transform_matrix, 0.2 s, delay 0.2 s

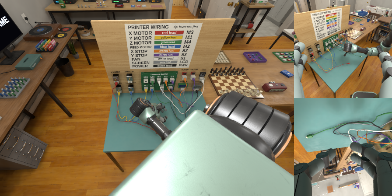R 336 -411 190, -18 -65 -74, 86 -47 20, 25, tips 0 -22 145, 12 21 146, -12 21 147. L 430 126 669, 0 -96 -29, -100 0 0, 126, tips 0 75 145, 12 -74 147, -12 -74 147. Base. Camera 108 -53 861, 45 -42 -78, -68 -73 0
right matrix: 0.471 0.863 -0.182 0.336 0.602 -0.465 -0.649 -0.411 -0.645 0.197 -0.739 0.190; gripper: 0.025; thumb: 0.000 -0.022 0.145; index: 0.012 0.021 0.146; middle: -0.012 0.021 0.147
left matrix: 0.003 -1.000 -0.001 0.430 -0.291 0.000 -0.957 0.126 0.957 0.003 -0.291 0.669; gripper: 0.126; thumb: 0.000 0.075 0.145; index: 0.012 -0.074 0.147; middle: -0.012 -0.074 0.147
base: 0.000 0.000 0.000

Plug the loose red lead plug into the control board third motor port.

right matrix: 0.687 0.627 -0.368 0.370 0.432 -0.759 -0.487 -0.393 -0.584 0.175 -0.792 0.119
left matrix: 0.003 -1.000 -0.001 0.431 -0.290 0.000 -0.957 0.129 0.957 0.003 -0.290 0.668
